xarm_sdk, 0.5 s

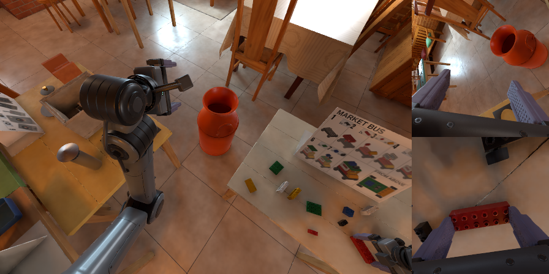R 58 -653 31, 0 0 -100, -96 -27 0, 89. L 540 74 481, 74 -27 -61, -64 -2 -77, 94. Base. Camera 222 -3 799, 44 -2 -90, -5 -100 0
right.set_servo_cartesian([58.1, -653.1, 31.2, 180.0, 0.0, -74.5])
right.set_gripper_position(804)
left.set_servo_cartesian([540.0, 73.5, 481.3, -128.5, -10.9, -101.1])
left.set_gripper_position(850)
base.move(0.0, 0.0, 0.0)

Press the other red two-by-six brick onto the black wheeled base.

right.set_servo_cartesian([51.1, -667.7, 53.9, 180.0, 0.0, -73.3])
right.set_gripper_position(712)
left.set_servo_cartesian([540.1, 73.8, 481.3, -128.6, -10.9, -101.1])
base.move(-0.1, -0.1, 0.0)
